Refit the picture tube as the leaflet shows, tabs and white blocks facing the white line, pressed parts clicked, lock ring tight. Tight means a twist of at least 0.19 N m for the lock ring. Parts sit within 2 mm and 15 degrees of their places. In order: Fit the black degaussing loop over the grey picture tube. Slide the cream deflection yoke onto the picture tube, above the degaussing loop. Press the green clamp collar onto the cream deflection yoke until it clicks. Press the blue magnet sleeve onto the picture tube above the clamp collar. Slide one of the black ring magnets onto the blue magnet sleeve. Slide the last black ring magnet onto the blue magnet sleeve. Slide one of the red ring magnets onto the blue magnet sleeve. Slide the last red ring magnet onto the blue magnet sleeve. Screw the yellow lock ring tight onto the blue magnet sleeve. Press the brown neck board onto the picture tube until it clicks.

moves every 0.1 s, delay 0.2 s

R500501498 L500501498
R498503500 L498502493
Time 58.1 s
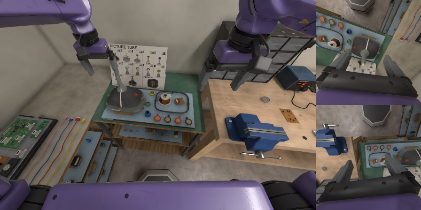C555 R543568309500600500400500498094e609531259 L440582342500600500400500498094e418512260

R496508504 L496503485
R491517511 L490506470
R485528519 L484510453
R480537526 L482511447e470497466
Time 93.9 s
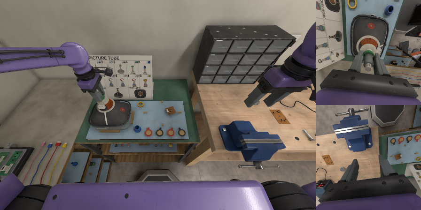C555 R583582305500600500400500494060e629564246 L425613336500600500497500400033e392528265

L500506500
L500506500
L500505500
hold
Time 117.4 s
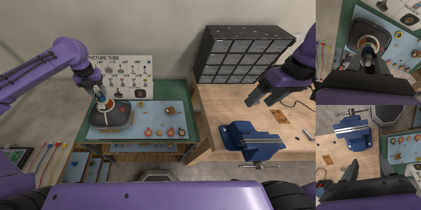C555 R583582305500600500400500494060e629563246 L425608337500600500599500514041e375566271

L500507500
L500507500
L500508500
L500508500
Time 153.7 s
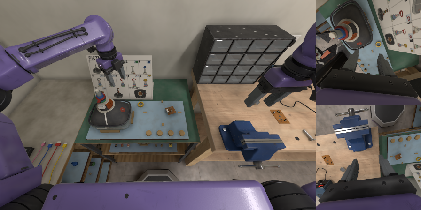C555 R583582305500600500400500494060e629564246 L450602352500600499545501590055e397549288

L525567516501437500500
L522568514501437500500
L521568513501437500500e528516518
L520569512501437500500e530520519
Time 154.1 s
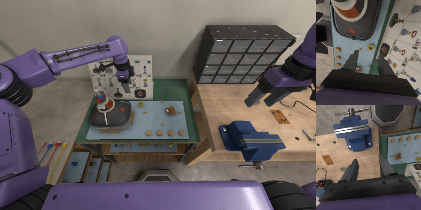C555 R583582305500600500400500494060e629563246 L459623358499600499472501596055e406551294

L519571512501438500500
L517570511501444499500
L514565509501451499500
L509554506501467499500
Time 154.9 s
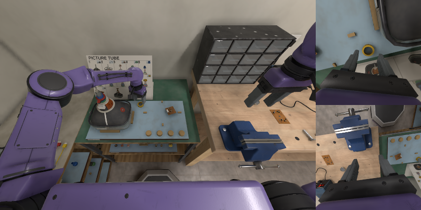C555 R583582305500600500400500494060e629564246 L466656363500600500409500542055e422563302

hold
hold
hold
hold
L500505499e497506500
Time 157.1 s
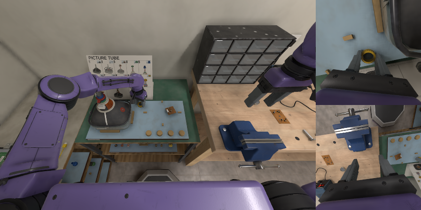C555 R583582305500600500400500494060e629564246 L466663362500600500409500542040e422568303

hold
L500492500
L499481500500498500500
L496463498500491499500
L493447496500481499500
L488432493500469500500e483453484
L484423489499459500500e482447479
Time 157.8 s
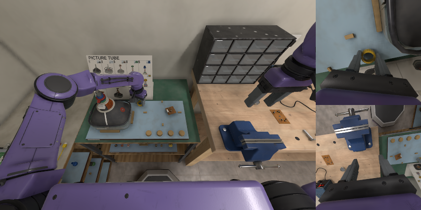C555 R583582305500600500400500494060e629563246 L466657362500600500407500538040e420562302

L480418486499451500500e482444474
L477417485499445500500e485442469
L476417484499442500500e489444466
L475417484499440500500e492447463
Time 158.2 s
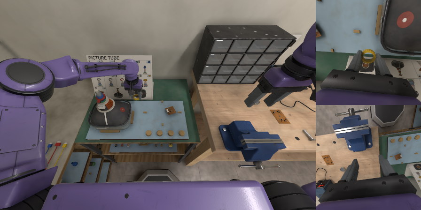C555 R583582305500600500400500494060e629564246 L460631359500600501400500490040e415545295

L474418483499441500500
L471419481499442500500
L467427478499442500500
L463437476499441500500e494462455
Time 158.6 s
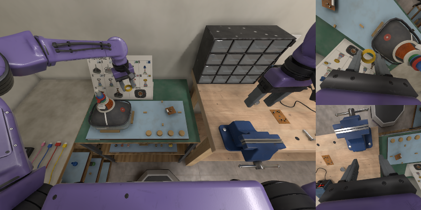C555 R583582305500600500400500494060e629564246 L453610355500600501420501441040e412529283

L458453473499440500500e492469456
L455468471499441500500e491474457
L450484469499444500500e489479457
L450497469500449500500e488483460
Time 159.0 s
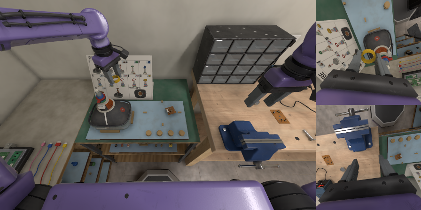C555 R583582305500600500400500494060e629564246 L441590346500600501475500403040e410519270

L457511473500461500500
L469523480500473500500
L482532488499485500500
L491536495
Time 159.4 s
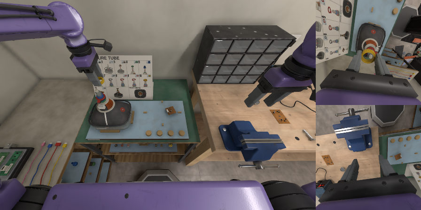C555 R583582305500600500400500494060e629564246 L429590339500600501517501402040e407515259

L496535499
L499530500e497506509
L499521500e497505506
Le497503503
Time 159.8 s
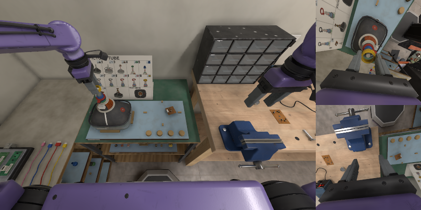C555 R583582305500600500400500494060e629564246 L425602337500600500526500404040e406516261

L500505499
hold
hold
hold
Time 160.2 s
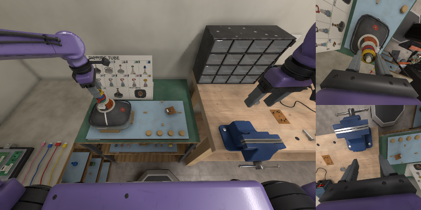C555 R583582305500600500400500494060e629564246 L425605337500600500526500404040e406516262

hold
L500501500
L500503500
L500504500500503500500
L500504500500508500500
L500503500500514500500
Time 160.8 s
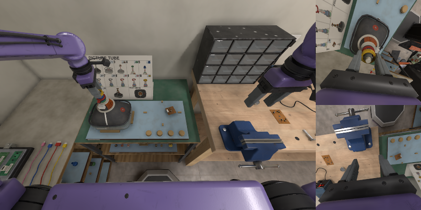C555 R583582305500600500400500494060e629564246 L425605337500600500526500403040e406517262

L500503500500519500500
L500503500500521500500e487508501
L500502500500523500500
L500502500501522500500
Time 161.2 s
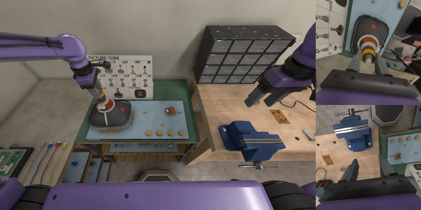C555 R583582305500600500400500494060e629564246 L425606337500600500510500400040e403518263

L499503500500520500500
L500504499500516500500
L500505499
L500505500
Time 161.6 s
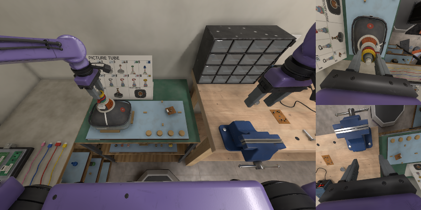C555 R583582305500600500400500494060e629564246 L425607337500600500488500401040e400520263

hold
L500502500
hold
hold
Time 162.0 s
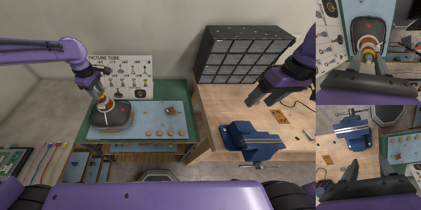C555 R583582305500600500400500494060e629564246 L425608337500600500484500401040e399521264

L500501500500522500500e487509500
L500501500500543500500
L500501500500562500500e471524502
L500501500500570499500
L500501500500573499500e471529503
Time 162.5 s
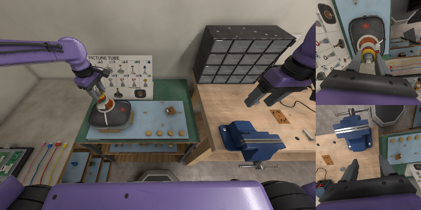C555 R583582305500600500400500494060e629564246 L425608336500600500454500411040e395524264

L500501500500574499500
L500501500500574499500e476529504
L500501500500574499500
L501501500500574499500
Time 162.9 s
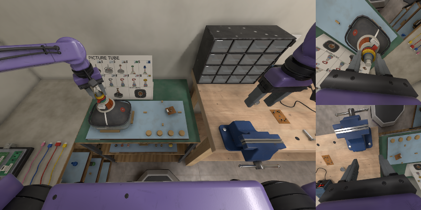C555 R583582305500600500400500494060e629563246 L425608336500600500403500477040e387532265

L501501500500575499500e483526504
L501501500500575500500
L501501500500575499500
L501501500500574499500e488524504
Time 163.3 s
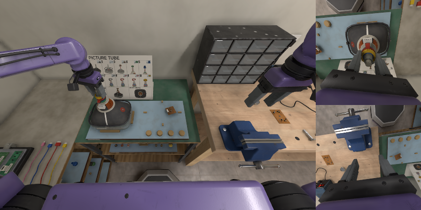C555 R583582305500600500400500494060e630564246 L425608336500600500414500551040e382539266

L501501500500574499500
L501501500500574500500
L501501500500574500500
L501501500500575500500e493519504
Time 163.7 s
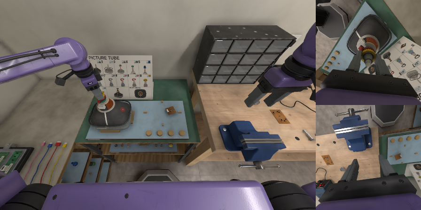C555 R583582305500600500400500494060e630564246 L425608337500600500474500597040e379546267

L501501500499575500500
L501501500499575500500
L501501499499574500500
L501501499499574500500e496517504
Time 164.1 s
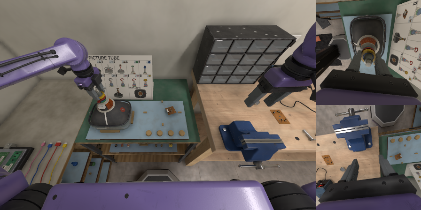C555 R583582305500600500400500494060e630564246 L425608337500600500549500587040e377551268

L501501499500574500500
L501501499500575500500
L501501499500575500500
L501501499500575500500
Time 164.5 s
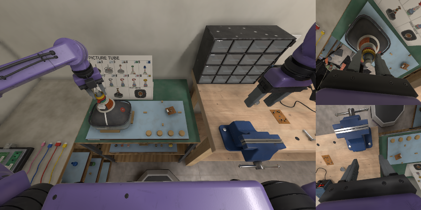C555 R583582305500600500400500494060e630564246 L425608337500600500593500537040e376556268

L501501499500574501500e498513503
L500501499500574501500
L500501499500571501500
L500501499500553501500
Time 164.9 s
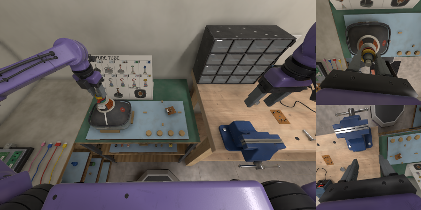C555 R583582305500600500400500494060e629564246 L425608337500600500592500462040e375559269

L500501499500532501500
hold
hold
hold
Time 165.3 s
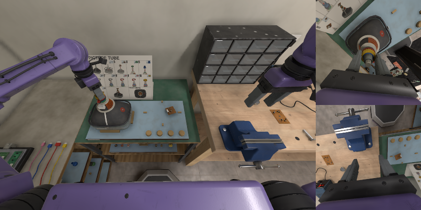C555 R583582305500600500400500494060e629564246 L425608336500600500566500425040e375561269

hold
L500501500500500500510
L500501500500500500508
hold
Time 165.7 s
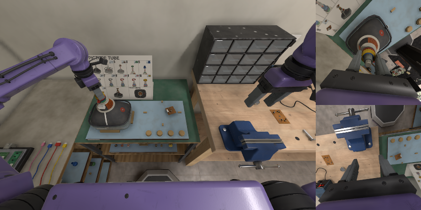C555 R583582305500600500400500494060e629564246 L425609336500600500565500424050e375561270

L500500500
L500500500500497500500
L500500500500482500500
L500500500500464500500e501497500
L500499500500446500500
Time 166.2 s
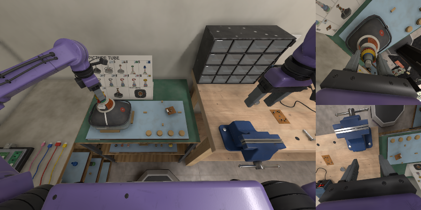C555 R583582305500600500400500494060e629564246 L425609337500600500571500429048e375561270

L500500499500434500500
L500499499500428500500
L500500499500425500500e502488498
L500499500500424500500
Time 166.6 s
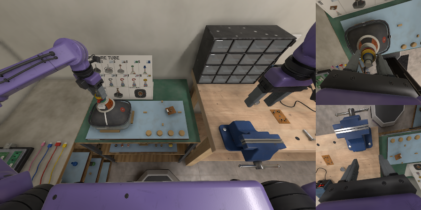C555 R583582305500600500400500494060e629563246 L425609336500600500599500488048e375558269

L500500500500423500500
L500499500500423500500
L500500500499423500500e504486498
L500499500500423500500
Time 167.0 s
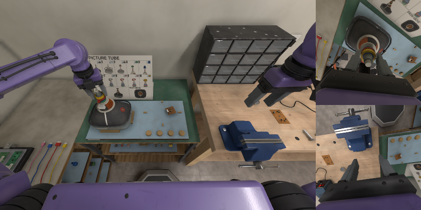C555 R583582305500600500400500494060e629564246 L425609336500600500584500555048e376554268

L500499500500423500500
L500499500500423500500e506484498
L500499500500423500500
L500500500499423500500
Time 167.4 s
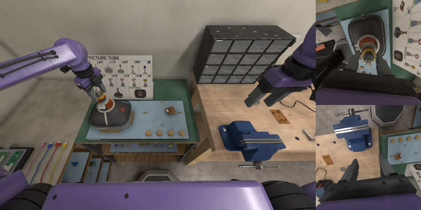C555 R583582305500600500400500494060e629564246 L425609336500600500509500600048e378549267

L499500500500424500500e508482497
L500500500500424500500
L500499500500423500500e509481496
L500499500500423500500
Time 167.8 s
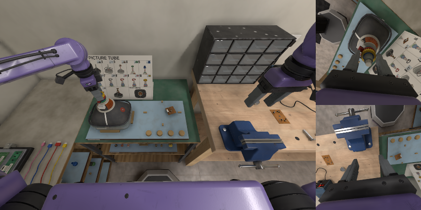C555 R583582305500600500400500494060e629563246 L425608336500600500443500582048e380544267

L500499500500423500500
L500499500500423500500e514477496
L499499500500423500500
L499499500500423500500
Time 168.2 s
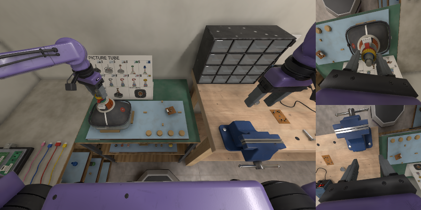C555 R583582305500600500400500494060e629563246 L426608336500600500400500506048e384537266

L499499500500424500500e520474496
L500499500500428500500
L500499500500435500500
L500500500500454500500
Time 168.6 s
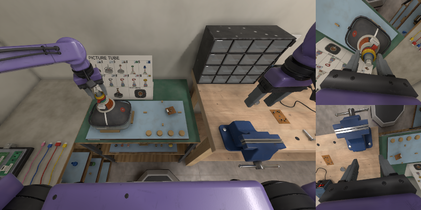C555 R583582305500600500400500494060e629564246 L425608336500600500425500434048e390529265

L499500500500473500460
L499500500501488500460
L500500500501496500460e498501499
Le497503499
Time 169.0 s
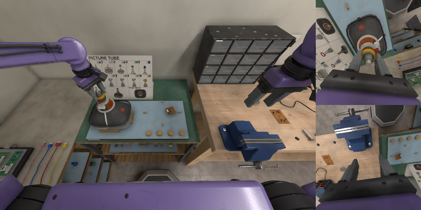C555 R583582305500600500400500494060e629564246 L425608337500600500450500414039e394525264

L500500500500500500500
hold
hold
hold
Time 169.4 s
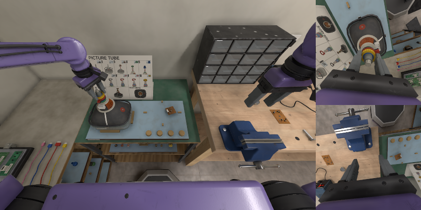C555 R583582305500600500400500494060e629563246 L425608336500600500450500413039e394525264

L500500500500522500500
L500500500500543500500
L500500500500562500500e478523503
L500500500500570499500
L500500500500573499500
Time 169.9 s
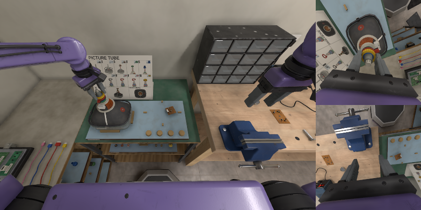C555 R583582305500600500400500494060e629563246 L425608336500600500431500427039e391528264

L500500500500574500500e479527504
L500500500500574500500
L501500500500574500500
L501500500500574499500e486524504
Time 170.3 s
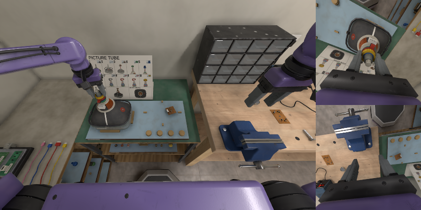C555 R583582305500600500400500494060e629564246 L425608336500600500400500504039e384536265

L501500500500574500500
L501500500500575499500
L501500500500575500500e490522504
L501500500500575500500
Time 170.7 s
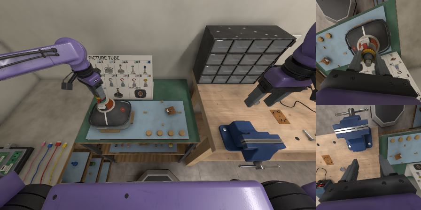C555 R583582305500600500400500494060e630564246 L425608336500600500431500573039e381543266

L501500500500574500500
L501500500500574500500
L501500500500574500500e494518504
L501500500500575500500
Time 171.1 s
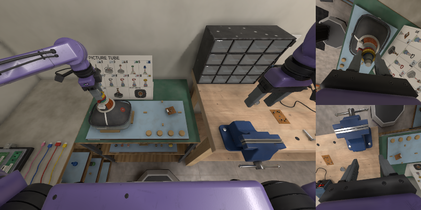C555 R583582305500600500400500494060e630564246 L425608336500600500493500600039e378548267

L501500499499575500500
L501500499500574500500
L501500499500574500500e497515503
L501500499500574500500
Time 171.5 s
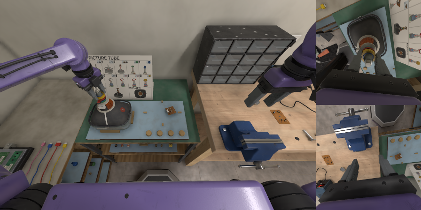C555 R583582305500600500400500494060e630564246 L425609337500600500565500576039e376553268

L501500499500575500500
L501500499500575500500
L501500499500575500500e498513503
L500500499500574500500
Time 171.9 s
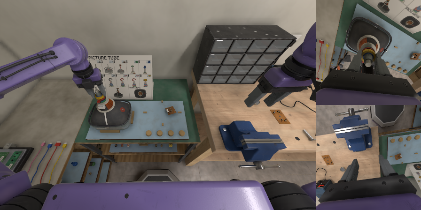C555 R583582305500600500400500494060e629563246 L425608336500600500600500509039e376557269

L500500499500571500500
L500500499500553500500
hold
hold
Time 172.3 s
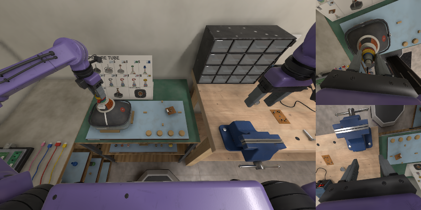C555 R583582305500600500400500494060e629563246 L425608336500600500574500433039e375561269

hold
hold
hold
L500500499500501500510
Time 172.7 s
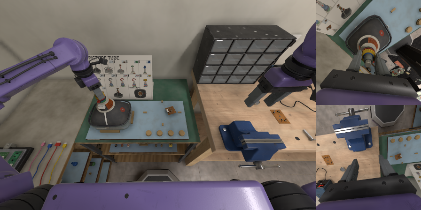C555 R583582305500600500400500494060e629563246 L425608336500600500565500424039e375561270

L500500499500500500509
hold
L500500500
L500500500500497500500
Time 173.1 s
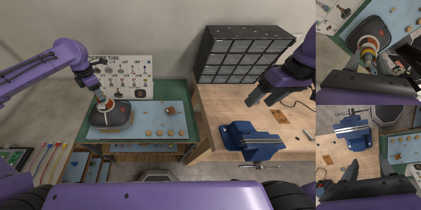C555 R583582305500600500400500494060e629563246 L425608336500600500565500424048e375561270

L500500500500481500500e500500500
L500500500500462500500
L500500500500443500500
L500500500500430500500
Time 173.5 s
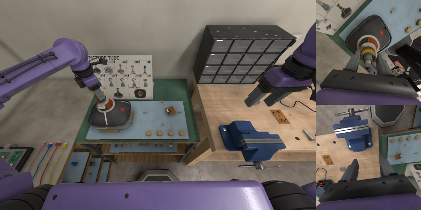C555 R583582305500600500400500494060e629563246 L425608336500600500571500430048e375561270

L500500500500424501500e502488498
L500499500500420500500
L500500500500420500500
L500500500500419500500
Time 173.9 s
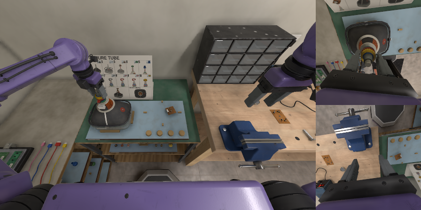C555 R583582305500600500400500494060e629563246 L425609336500600500600500492048e375557269

L500500500500419500500e504486498
L500499500500419500500
L500499500500419500500
L500499500500419500500e505484497
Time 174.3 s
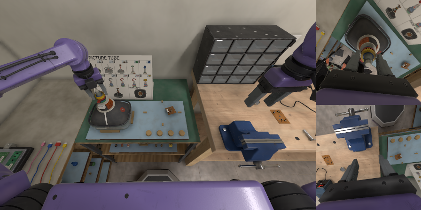C555 R583582305500600500400500494060e629564246 L425609336500600500572500569048e377553268

L500500500500419500500
L500500500500419500500
L500500500500419500500e507481497
L500499500500419500500
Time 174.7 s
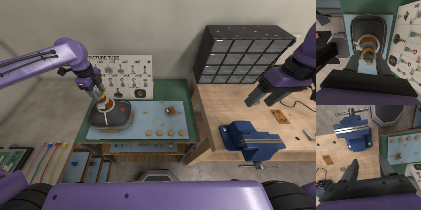C555 R583582305500600500400500494060e629563246 L425608336500600500485500599048e378548267

L499499500500419500500
L500500500500419500500e511478496
L499500500500419500500
L500500500500419499500
